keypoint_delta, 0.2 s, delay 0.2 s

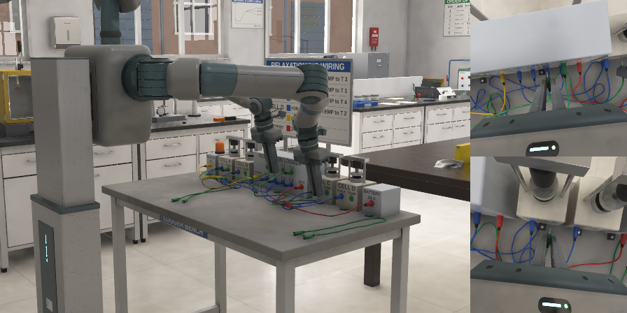R 284 490 2142, 20 97 16, 61 0 -79, 11. L 142 443 2322, 20 97 16, 62 0 -79, 11. Base. Camera 542, 0 17 99, 100 1 0

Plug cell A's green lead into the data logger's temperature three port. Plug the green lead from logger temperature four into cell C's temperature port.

R501500501507501492494501509 L502501503494499509507499491 B500500500
